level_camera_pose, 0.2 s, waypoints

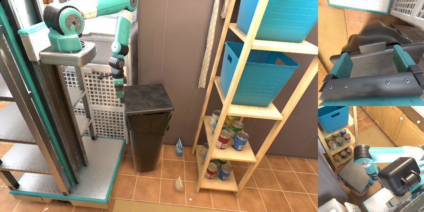R -212 597 946, 0 100 0, -23 0 97, 94. Camera 1340, 3 59 80, 100 -6 0
R447649486500600500477500597094

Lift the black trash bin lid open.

R447656487500600500478500597094
